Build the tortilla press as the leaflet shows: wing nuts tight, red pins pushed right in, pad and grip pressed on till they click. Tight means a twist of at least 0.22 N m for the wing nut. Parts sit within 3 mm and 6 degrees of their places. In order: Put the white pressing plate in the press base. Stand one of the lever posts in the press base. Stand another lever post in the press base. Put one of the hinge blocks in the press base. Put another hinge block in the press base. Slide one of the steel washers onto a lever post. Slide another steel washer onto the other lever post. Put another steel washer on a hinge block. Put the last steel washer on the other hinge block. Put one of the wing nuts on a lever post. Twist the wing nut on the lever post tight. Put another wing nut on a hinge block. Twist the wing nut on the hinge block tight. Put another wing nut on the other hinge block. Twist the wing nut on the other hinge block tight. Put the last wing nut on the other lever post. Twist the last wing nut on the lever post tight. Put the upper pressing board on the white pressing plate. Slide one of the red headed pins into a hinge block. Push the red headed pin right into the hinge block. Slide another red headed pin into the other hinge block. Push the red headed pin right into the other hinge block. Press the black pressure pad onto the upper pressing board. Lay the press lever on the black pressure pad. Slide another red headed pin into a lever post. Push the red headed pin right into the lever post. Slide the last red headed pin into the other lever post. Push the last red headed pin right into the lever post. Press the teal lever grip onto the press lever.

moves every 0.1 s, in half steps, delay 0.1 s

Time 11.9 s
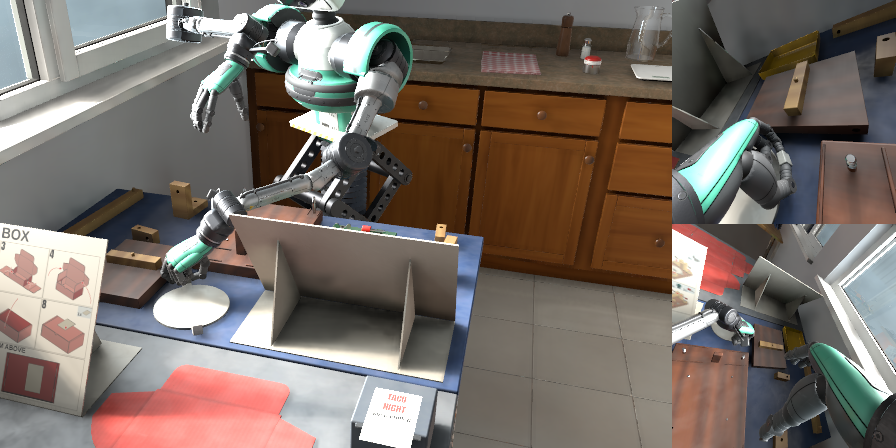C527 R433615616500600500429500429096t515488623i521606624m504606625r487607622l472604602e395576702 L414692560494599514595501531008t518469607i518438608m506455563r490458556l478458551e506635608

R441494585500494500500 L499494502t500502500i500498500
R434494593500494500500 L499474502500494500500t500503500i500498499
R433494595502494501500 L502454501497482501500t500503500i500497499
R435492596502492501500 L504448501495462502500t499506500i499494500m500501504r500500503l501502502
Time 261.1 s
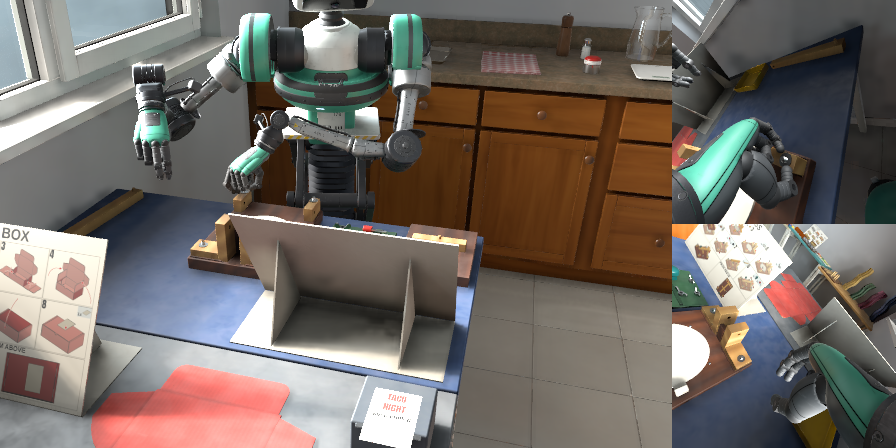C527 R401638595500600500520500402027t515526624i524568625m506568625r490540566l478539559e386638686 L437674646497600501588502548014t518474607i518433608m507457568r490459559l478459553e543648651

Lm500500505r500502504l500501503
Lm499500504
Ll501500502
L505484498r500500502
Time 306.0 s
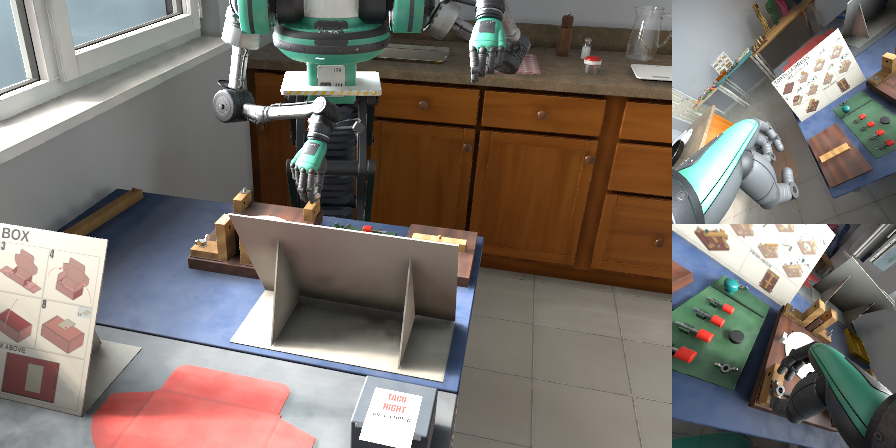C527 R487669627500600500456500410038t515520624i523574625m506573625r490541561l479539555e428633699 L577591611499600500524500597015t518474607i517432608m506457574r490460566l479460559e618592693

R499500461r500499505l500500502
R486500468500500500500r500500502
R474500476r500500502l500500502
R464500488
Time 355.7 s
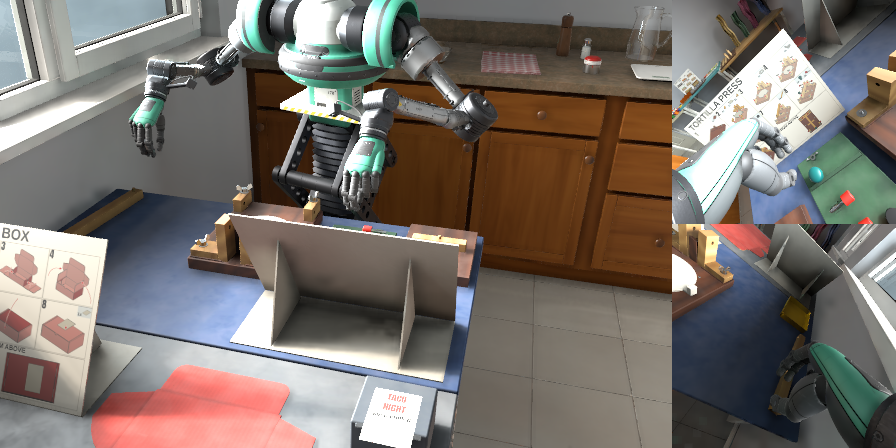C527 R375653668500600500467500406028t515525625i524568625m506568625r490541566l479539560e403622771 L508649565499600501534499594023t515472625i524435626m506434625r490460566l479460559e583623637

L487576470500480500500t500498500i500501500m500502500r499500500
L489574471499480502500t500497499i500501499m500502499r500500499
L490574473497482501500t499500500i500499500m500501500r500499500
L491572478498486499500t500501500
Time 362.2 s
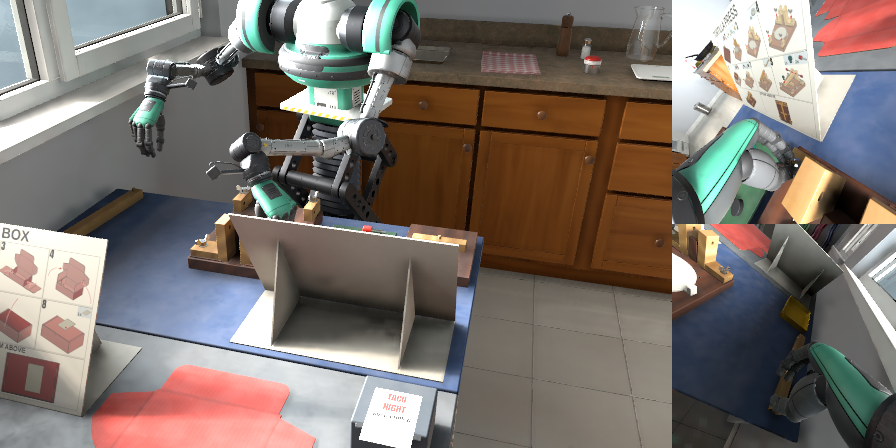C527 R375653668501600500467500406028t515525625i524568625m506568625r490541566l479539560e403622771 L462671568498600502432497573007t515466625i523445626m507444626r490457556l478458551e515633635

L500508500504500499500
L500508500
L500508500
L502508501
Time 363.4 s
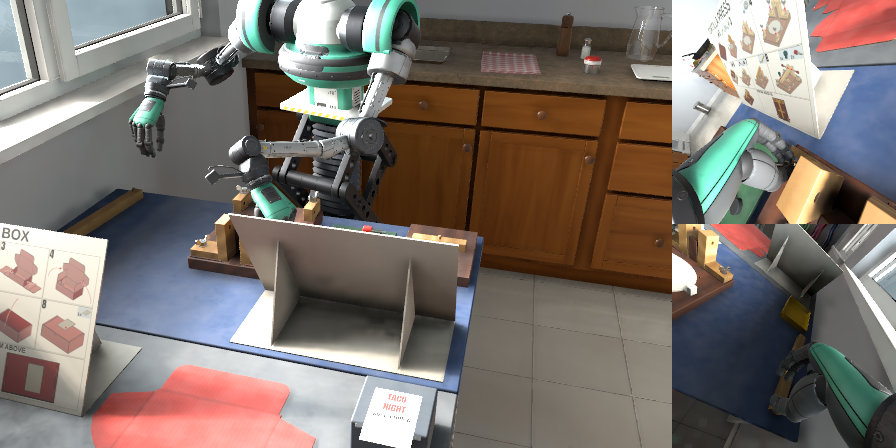C527 R375653668501600500467500406028t515525625i524568625m506568625r490541566l479539560e403622771 L462673568498600504432496573007t514466625i523445625m506443626r490457556l478458551e515632635

L501502498
L501502496
L503502497
L504500501
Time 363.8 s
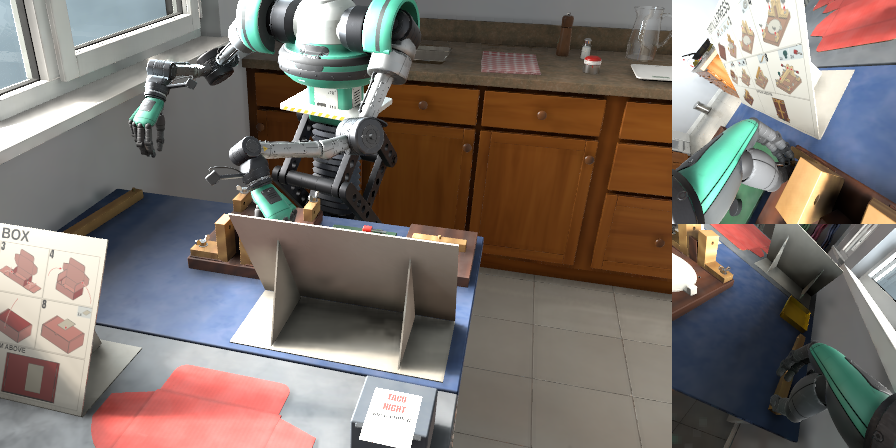C527 R375653667501600500467500406028t515525625i524568625m506568625r490541566l479539560e403622771 L463673568498600504432496573007t514466625i523445625m506443626r490457556l478458551e515632635

L502500505
hold
L498500506
L496500505
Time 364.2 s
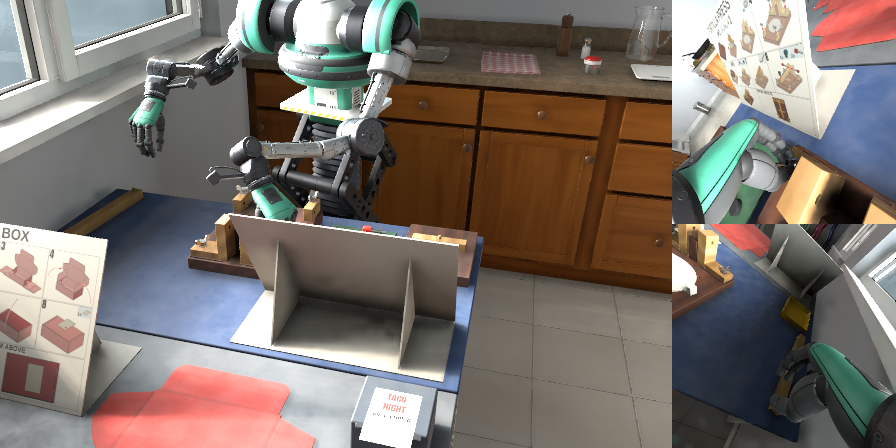C527 R375653667501600500467500406028t515525625i524568625m506568625r490541566l479539560e403622771 L463673568498600504432496573007t514466625i523445625m506443626r490457556l478458551e515633635

L496500501
L500498500
L500500500
hold
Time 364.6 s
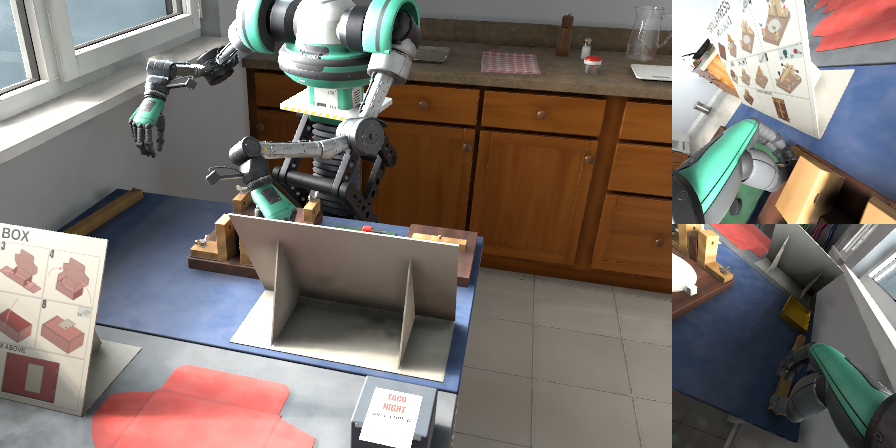C527 R375653667501600500467500406028t515525625i524568625m506568625r490541566l479539560e403622771 L462673568498600504432496573007t514466625i523444625m506443626r490457556l478458551e515632635

hold
L499498502
Lt500488496i499506498m499509495
L497498501
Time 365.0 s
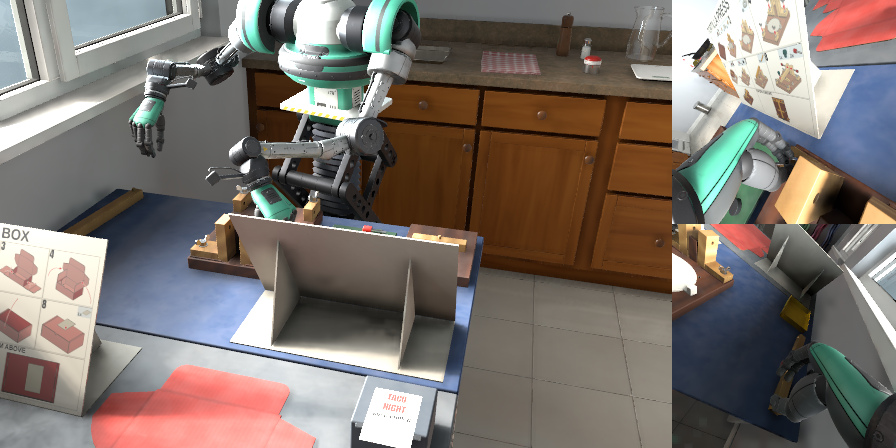C527 R375653667500600500467500406028t515525625i524568625m506568625r490541566l479539560e403622771 L462673568498600504432496573007t514466625i523444625m506443626r490457556l478458551e515632635

L498492499
L500488500
L499488502
L500492500
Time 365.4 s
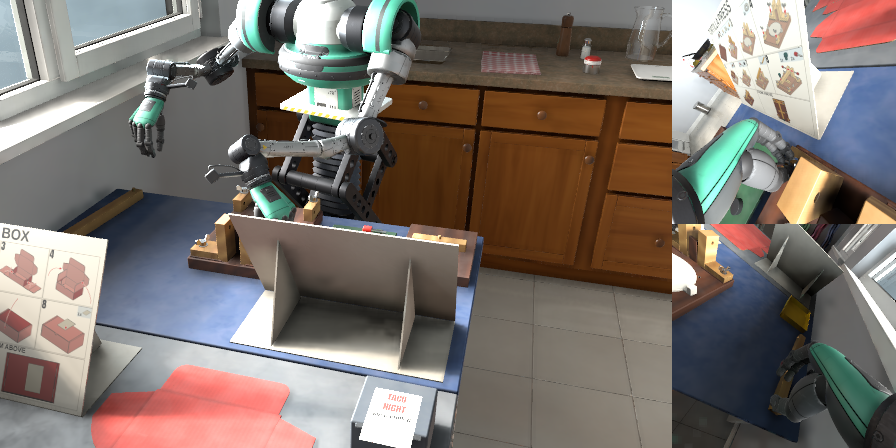C527 R375653668501600500467500406028t515525625i524568625m506568625r490541566l479539560e403622771 L462672568498600504432496573007t514466625i524445625m506444626r490457556l478458551e515632635

hold
hold
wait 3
L502500501
L504502501
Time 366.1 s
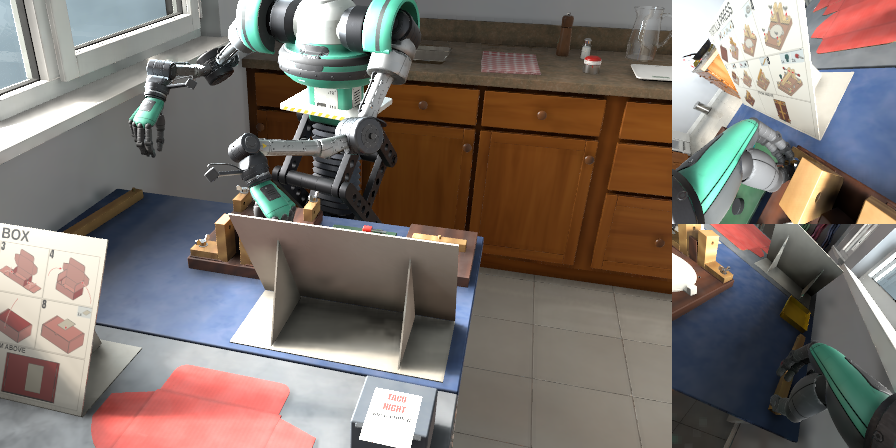C527 R375653668501600500467500406028t515525625i524568625m506568625r490541566l479539560e403622771 L462671568498600504432496573007t514466625i524445625m506444626r490457556l478458551e515632635

L504506501
L502508501
L502508501
L502506501
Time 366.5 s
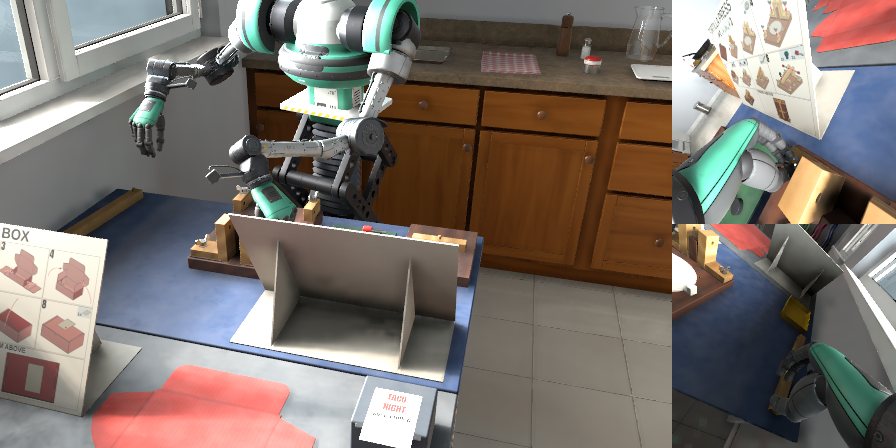C527 R375653667501600500467500406028t515525625i524568625m506568625r490541566l479539560e403622771 L463673568498600504432496573007t514466625i524445625m506444625r490457556l478458551e515633635

L500508500
L500510500
L500500500m500507497
hold
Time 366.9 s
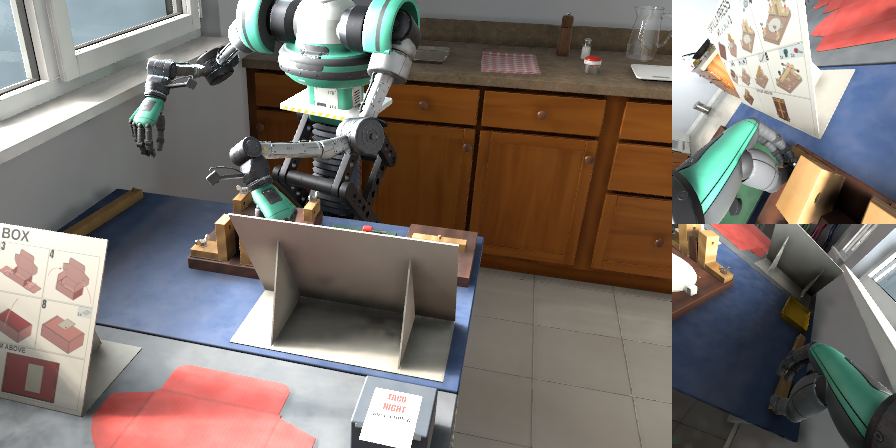C527 R375653668500600500467500406028t515525625i524568625m506568625r490541566l479539560e403622771 L463673568498600504432496573007t514467625i523446625m506444625r490457556l478458551e515633635

L501500498
hold
L500500500
hold
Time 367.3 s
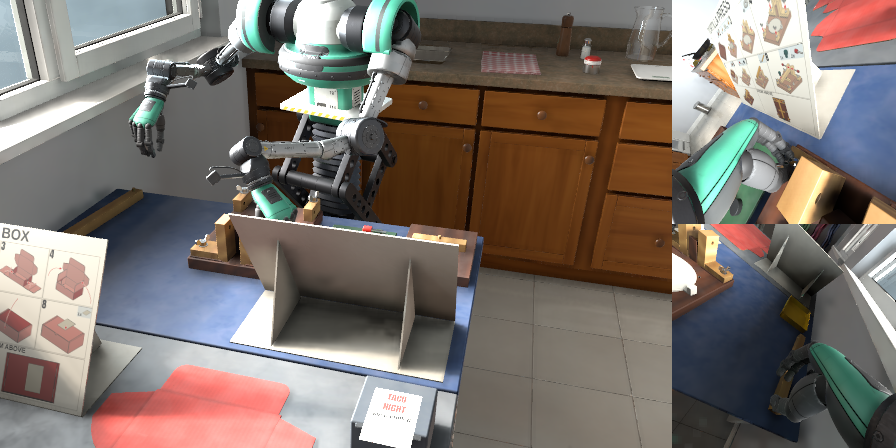C527 R375653668501600500467500406028t515525625i524568625m506568625r490541566l479539560e403622771 L463673568498600504432496573007t514467625i523446625m506444625r490457556l478458551e515633635

hold
L499502497
hold
L501502498
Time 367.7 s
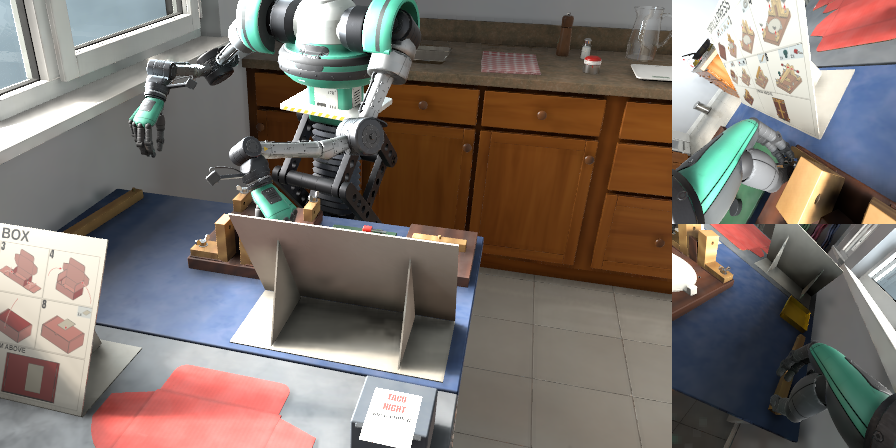C527 R375653668501600500467500406028t515525625i524568625m506568625r490541566l479539560e403622771 L463673568498600504432496573007t514467625i523446625m506444625r490457556l478458551e515632635

L504500499
L504500501
L502500505
hold
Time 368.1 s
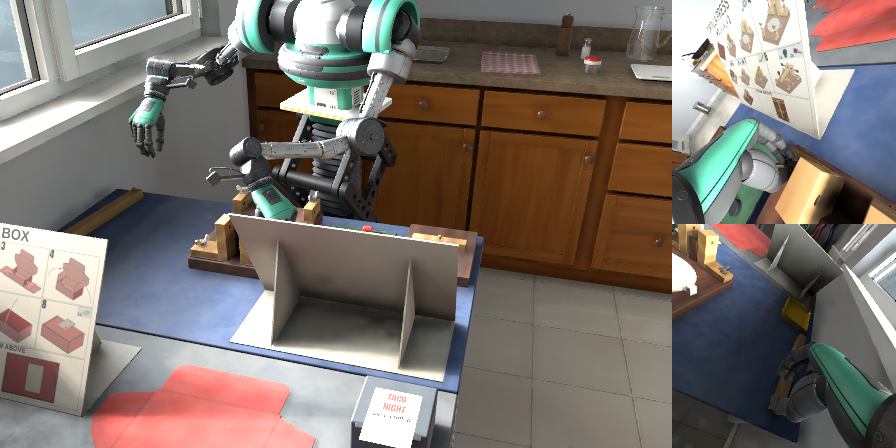C527 R375653667501600500467500406028t515525625i524568625m506568625r490541566l479539560e403622771 L463674568498600504432496573007t514466625i524445625m506444626r490457556l478458551e515633635

L499500504
L499500502
hold
hold
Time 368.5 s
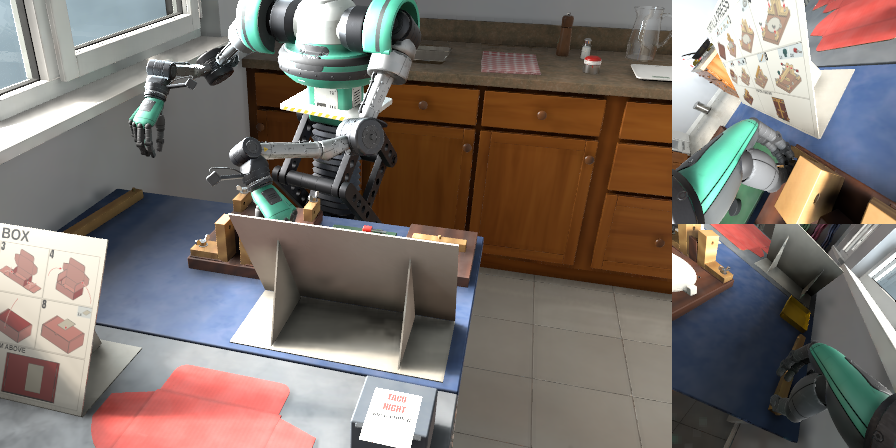C527 R375653667501600500467500406028t515525625i524568625m506568625r490541566l479539560e403622771 L463674568498600504432496573007t514466625i524445625m506443626r490457556l478458551e515633635

hold
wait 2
L498502506496500501500t500492498i499504499m500505498
L497502508494500500500t500499500i500501500m500501500
Lt500501500i500499500m500499500
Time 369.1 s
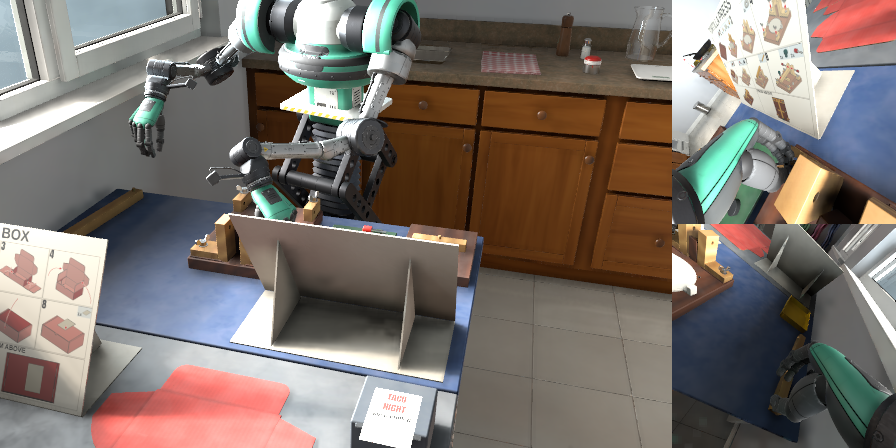C527 R375653667501600500467500406028t515525625i524568625m506568625r490541566l479539560e403622771 L462674568498600501432498573008t515466625i524443626m506443626r490457556l478458551e515633636

L501500503t500502500m500499500
Lt500503500i499500499m500498499
L502500501t500503500i499499499m500498500
L503500499t500507500i500492499m500492500r500501502l500501502
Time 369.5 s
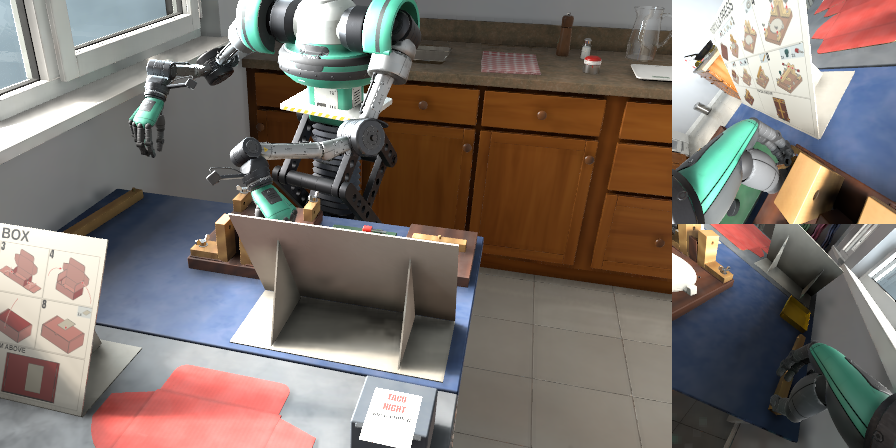C527 R375653667501600500467500406028t515525625i524568625m506568625r490541566l479539560e403622771 L463674569498600501432498573014t515469625i524441626m506440626r490457556l478458551e516633636

L504500499t500511500i500485499m500488500r500503504l500501503
L516498501t500510500i500484500m500487500r500502506l501502506
L528498504i500492501r500501504l501501504
L535500497l500500503
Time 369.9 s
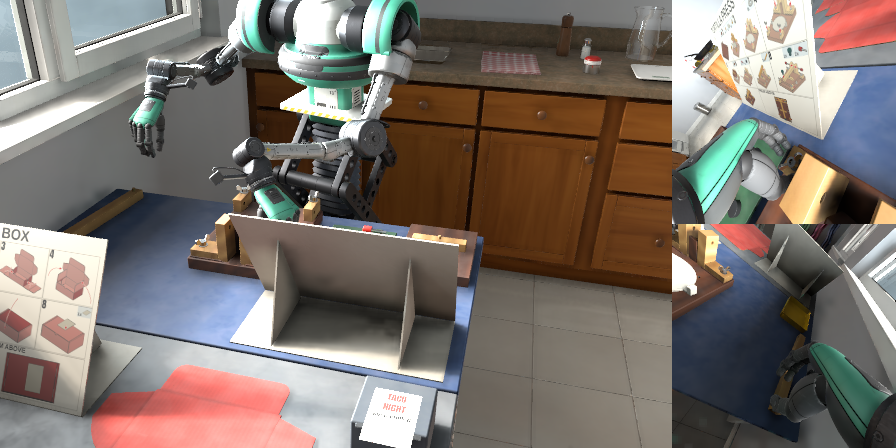C527 R375653668501600500467500406028t515525625i524568625m506568625r490541566l479539560e403622771 L466674569498600501432498573040t515480625i524425625m506426626r490460562l478460556e518635637

L534500488i500501500r500500502l500500502
L526500479r500500502
L519500470r500500502
L507500467t500497499r500500502l500500501
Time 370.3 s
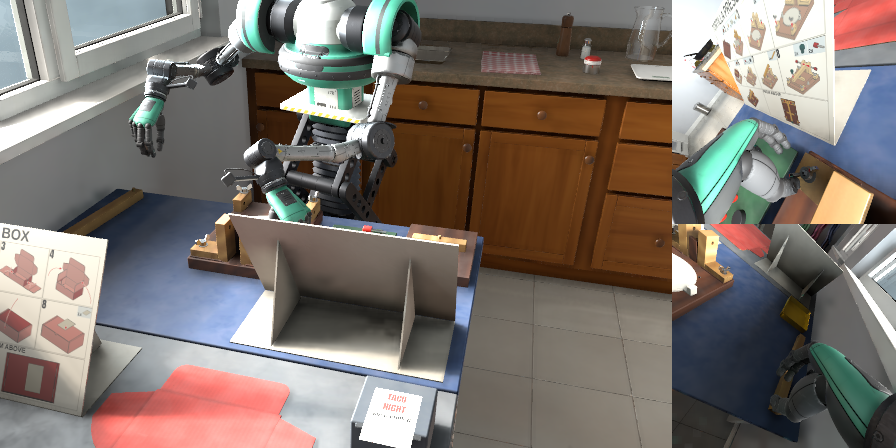C527 R375653668501600500467500406028t515525625i524568625m506568625r490541566l479539560e403622771 L471674565498600501432498573044t514484625i524426625m506425626r490460564l478460558e522635636

L496500469t501495499r500500502
L484500473t502494499
L473498480t504494499l501501501
L467498491t506495500
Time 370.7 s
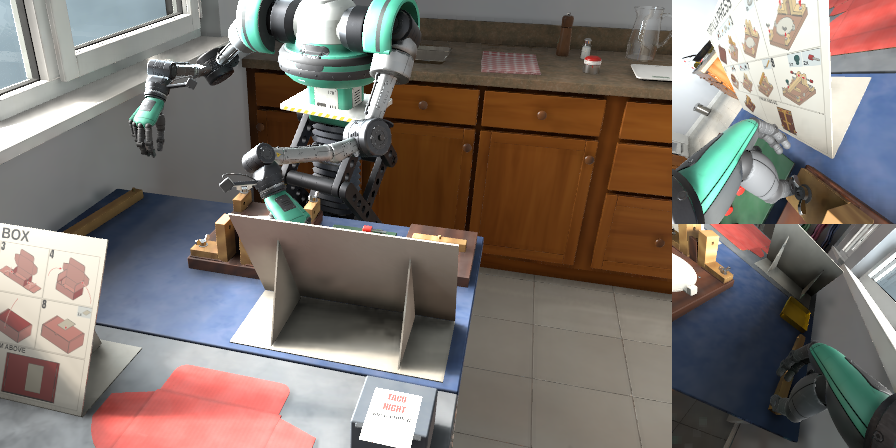C527 R375653668500600500467500406028t515525625i524568625m506568625r490541566l479539560e403622771 L469674559498600501432498573040t511480623i524426625m506425626r490460566l478460559e518632633

L465500503
L468500514t507500501
L474502525t507503501
L486502533t505506501
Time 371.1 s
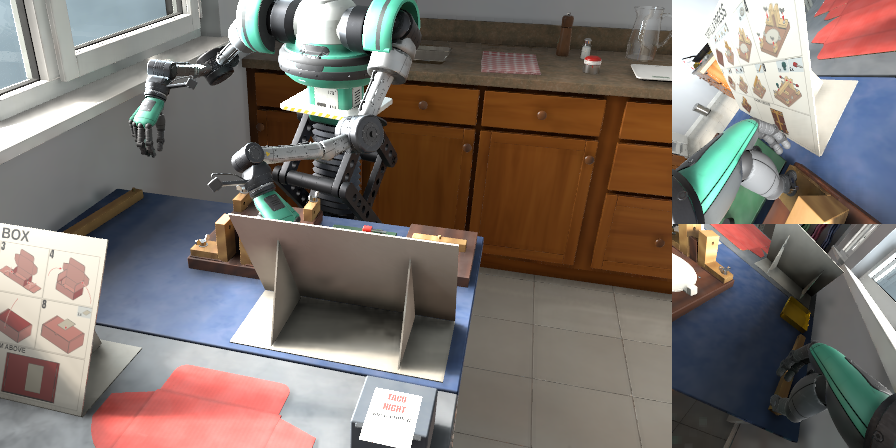C527 R375653667500600500467500406028t515525625i524568625m506568625r490541566l479539560e403622771 L463674561498600501432498573034t518474624i524426625m506425626r490460566l479461560e514630633

L498502535t501507501
L512500532t498507501
L523500525t496506501
L530500512t495505500
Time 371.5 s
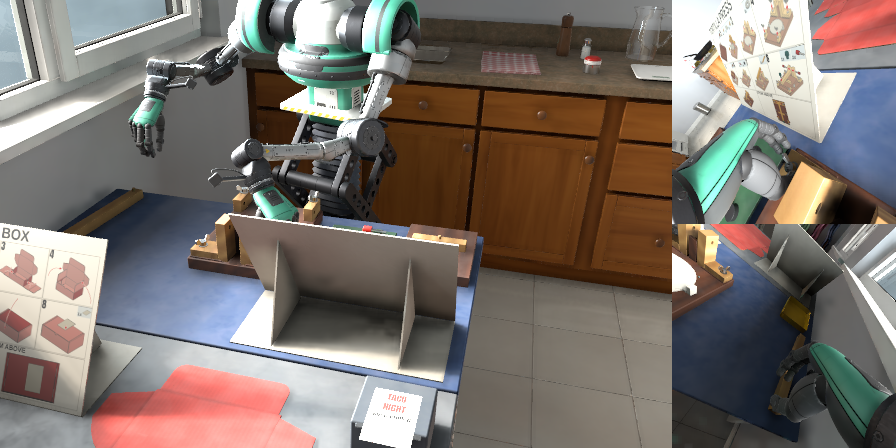C527 R375653668501600500467500406028t515525625i524568625m506568625r490541566l479539560e403622771 L465674568498600501432498573041t520481625i524426625m506425626r490460566l479461560e517634637

L534500501t495503500
L531500490t494500500
L524500479
L514500471t496496499
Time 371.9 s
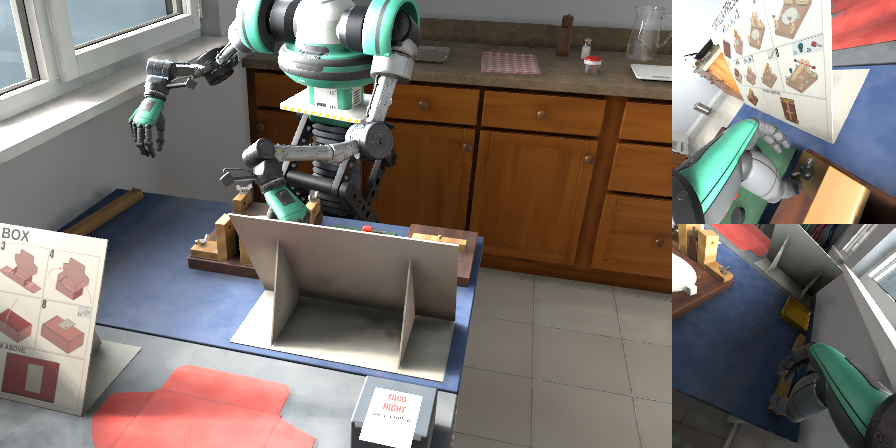C527 R375653668501600500467500406028t515525625i524568625m506568625r490541566l479539560e403622771 L471674566498600501432498573046t515487625i524426625m506425626r490460566l479461560e521636637

L505500468t497494499
L493500470t499492499
L481498474t501491499
L472498482t504492500
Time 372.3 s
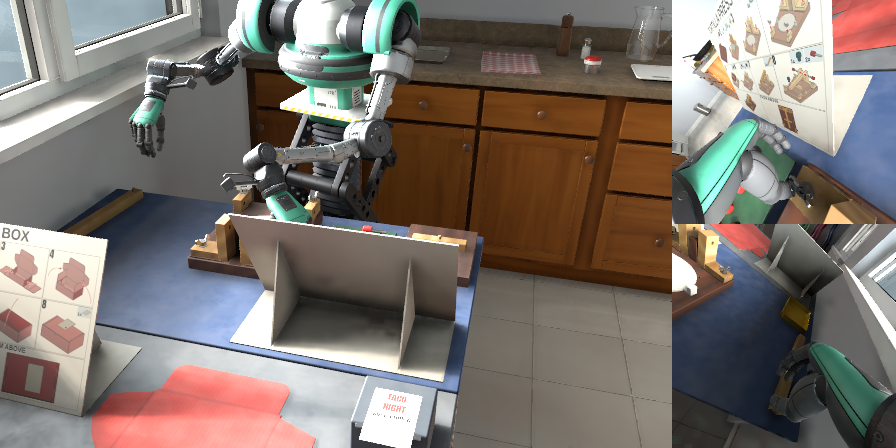C527 R375653668500600500467500406028t515525625i524568625m506568625r490541566l479539560e403622771 L470675560498600502432498573042t508482624i524426625m506425626r490460566l479461560e519633633

L467498493t507494500
L466500505t508497500
L469500517t509500501
L476500528t509504501
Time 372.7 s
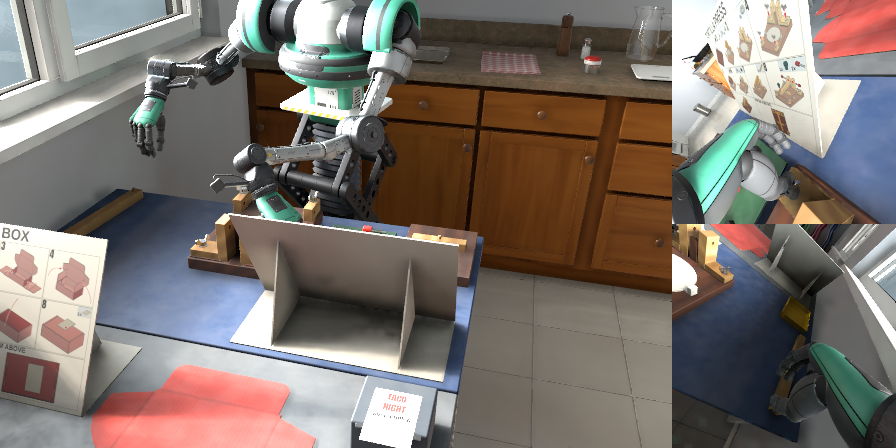C527 R375653667500600500467500406028t515525625i524568625m506568625r490541566l479539560e403622771 L465674560498600501432498573031t512471622i524426625m506425626r490460566l479461560e514630633

L484502535t508509502e504510512
L500504536500498500500t504511502
L515502531t500510501
L524500521500500500500t497507501
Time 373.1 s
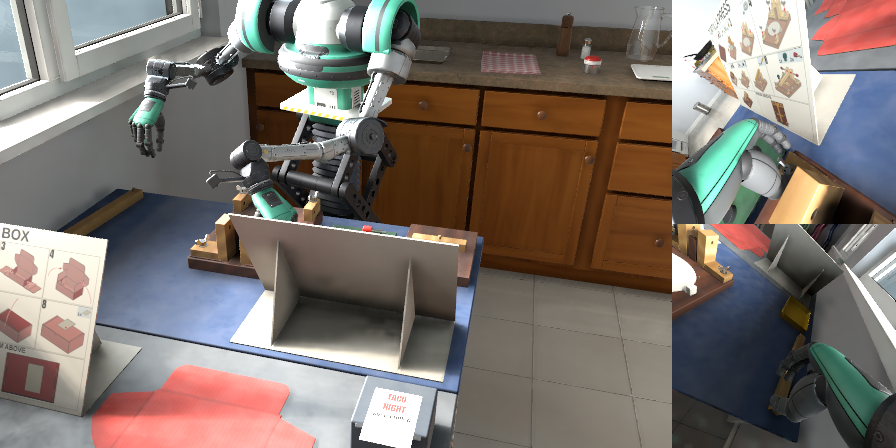C527 R375653667501600500467500406028t515525625i524568625m506568625r490541566l479539560e403622771 L464675567498600501431498573039t522480624i524426625m506425626r490460566l479461560e516633636

L530500510t495505500
L532500498t494503500
L529500489t493500500
L522500478t494497500
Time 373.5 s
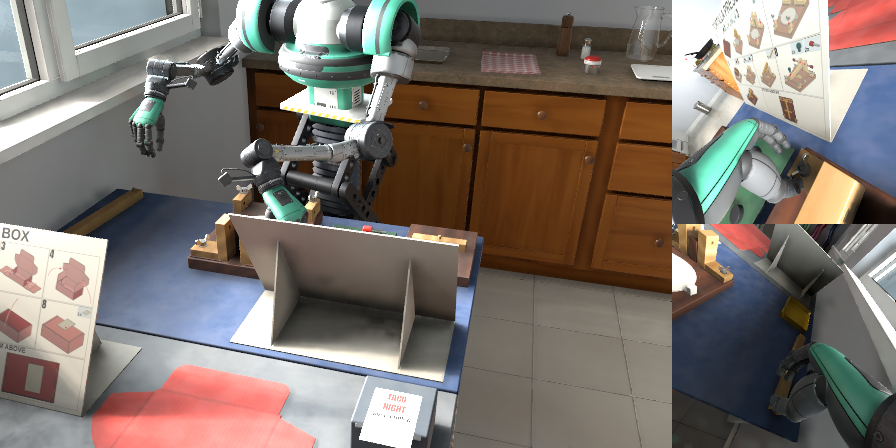C527 R375653668501600500467500406028t515525625i524568625m506568625r490541566l479539560e403622771 L470675567498600501432498573047t518487625i524426625m506425626r490460566l479461560e521636637

L516500472t495495500
L507500479t497493499
Lt499492499
L501498498t501492499
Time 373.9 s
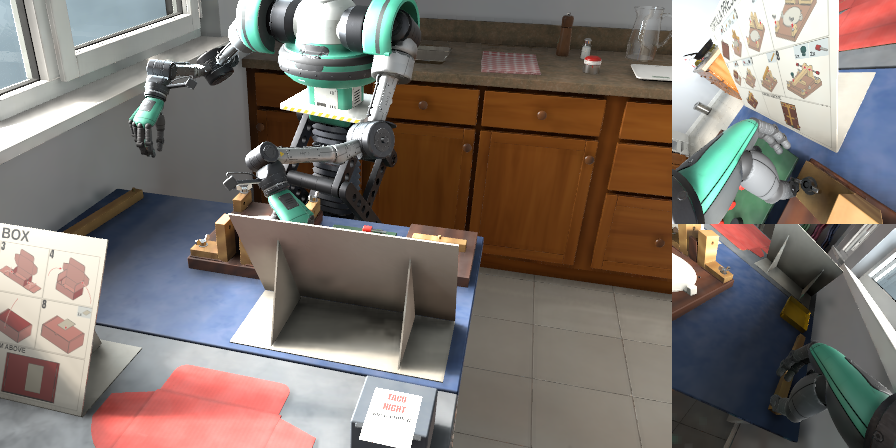C527 R375653668501600500467500406028t515525625i524568625m506568625r490541566l479539560e403622771 L472675563498600501432498573044t512485624i524426625m506425626r490460566l479461560e522635635

Lt502493499
Lt503493500
L498500495t503494500
L491500484t504495500
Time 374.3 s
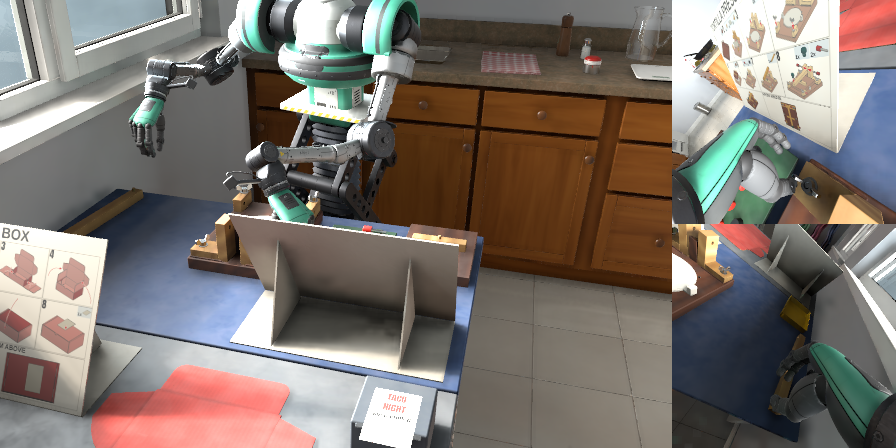C527 R375653668501600500467500406028t515525625i524568625m506568625r490541566l479539560e403622771 L472675563498600501432498573039t513480624i524426625m506425626r490460566l479461560e522635635

L483500475
L476500479t504498500
L470500488t505499500
L468498502
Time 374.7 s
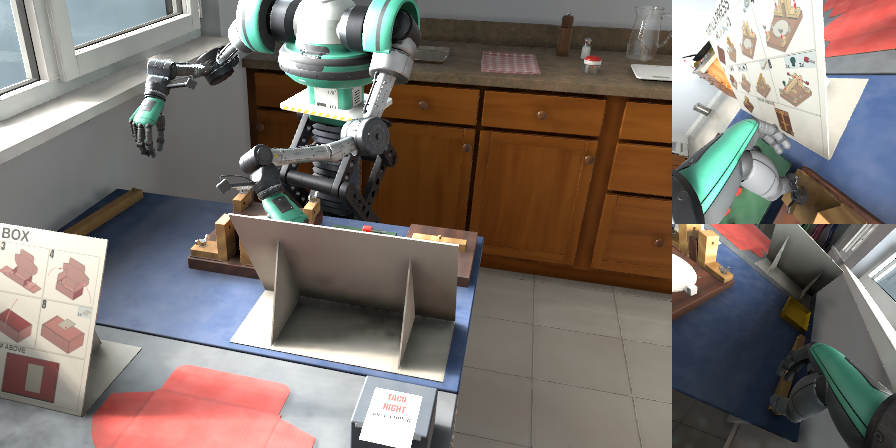C527 R375653667500600500467500406028t515525625i524568625m506568625r490541566l479539560e403622771 L468675559498600501432498573036t513476624i524426625m506425626r490460566l479461560e517631632

L468500512t505502500
L475502523t504505501
L484502533t502506501
L498502535t500507501
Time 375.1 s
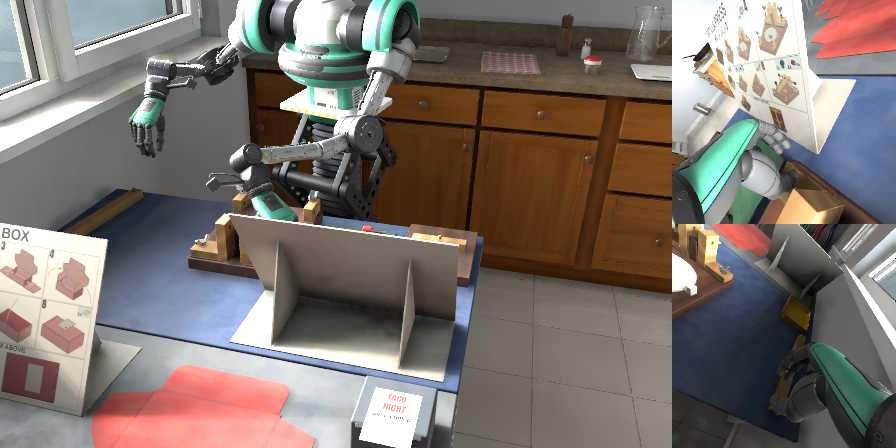C527 R375653667501600500467500406028t515525625i524568625m506568625r490541566l479539560e403622771 L463675563498600501432498573035t519476624i524426625m506425626r490460566l479461560e514631634

L510502533t498507501
L521500524t497506500
L528500516t496505500
L532500505t495503500
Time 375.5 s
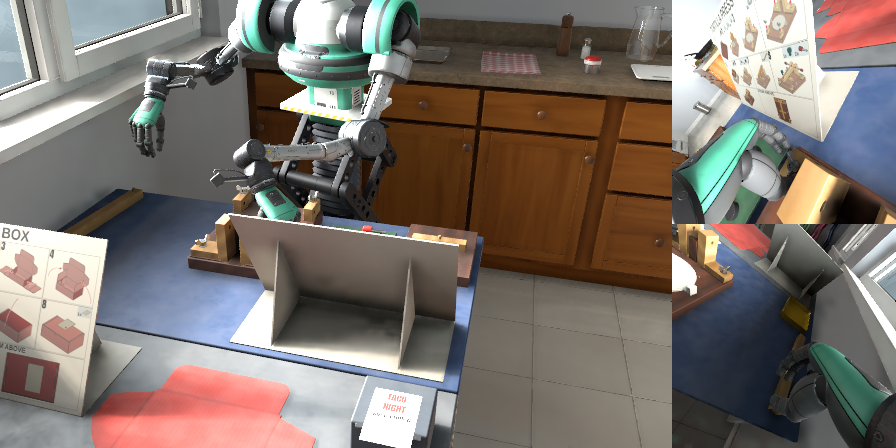C527 R375653668501600500467500406028t515525625i524568625m506568625r490541566l479539560e403622771 L466675568498600501432498573043t519483625i524426625m506425626r490460566l479461560e518635637

L532500492
L528500480t495498500
L517500474t496496499
L507500468t497494499
